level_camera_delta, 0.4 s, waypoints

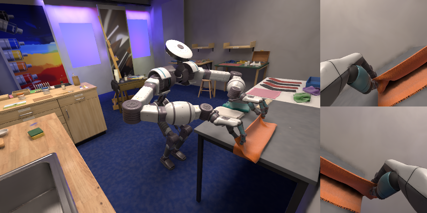R 406 536 660, 39 81 -44, 53 -59 -61, 0, tips 20 47 154, 31 62 155, 4 60 155. L 688 537 929, 39 81 -44, -53 59 61, 0, tips 23 -47 153, 32 -64 155, 5 -57 153. Base. Camera 1407, -3 41 91, 100 8 0

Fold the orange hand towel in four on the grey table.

R489520510496500495500t505533486i497479491m502490495 L488520511494501496500t502471488i497520491m501507496 B500500500
